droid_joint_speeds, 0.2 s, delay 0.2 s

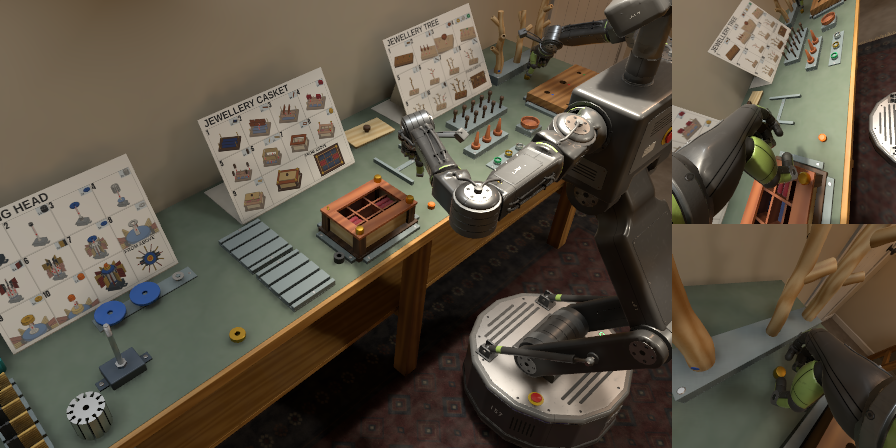R joints 86 55 -114 60 62 -43 89, 608 -535 27, 18 11 -98, 54 -84 1, 17, tips 17 24 107, 17 70 108, 6 43 74, -10 40 66, -22 39 60. L joints 107 96 -107 124 105 -57 -26, 353 322 159, 0 -1 -100, -64 77 -1, 16, tips 17 -25 107, 18 -69 107, 6 -43 74, -10 -41 66, -21 -39 60. Torso joints 394. Base. Camera -480 1329 1125, 57 -49 -67, -66 -75 -1

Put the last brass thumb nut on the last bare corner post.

[-0.07, -0.03, 0.01, -0.07, 0.00, 0.05, 0.01, 0.82, 0.000, 0.000, 0.000, 0.000, 0.000, 0.000, 0.000, 0.000, 0.000, 0.000, 0.000, 0.000, 0.000, 0.000, 0.000, 0.00, 0.00, 0.00, 0.00, 0.00, 0.00, 0.00, 0.83, 0.000, 0.000, 0.000, 0.000, 0.000, 0.000, 0.000, 0.000, 0.000, 0.000, 0.000, 0.000, 0.000, 0.000, 0.000, 0.000, 0.000, 0.000, 0.00]
